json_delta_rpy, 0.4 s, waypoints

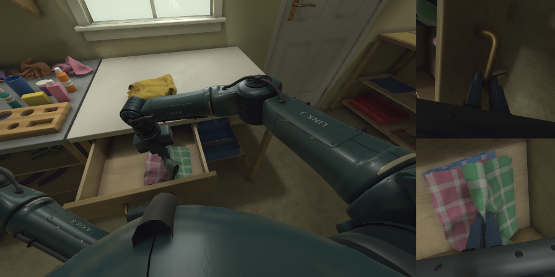R 464 50 755, -1 -17 -99, 0 -99 17, 5. L 302 114 717, 71 1 -71, -71 -1 -71, 12. Base. Head -14 48. Camera 106 -19 1223, 64 -16 -75, -24 -97 0

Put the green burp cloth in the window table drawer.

{"right": {"position": {"x": 0.3, "y": 33.7, "z": -18.7}, "rotation": {"roll": -2.1, "pitch": -0.2, "yaw": 0.0}, "grip": 0.02}, "left": {"position": {"x": -3.5, "y": -0.5, "z": 3.0}, "rotation": {"roll": -0.1, "pitch": 0.4, "yaw": -0.5}, "grip": 0.00}, "base": {"forward": -0.2, "left": 0.6, "turn_left": 0.0}, "head": {"pan": 0.4, "tilt": -0.1}}
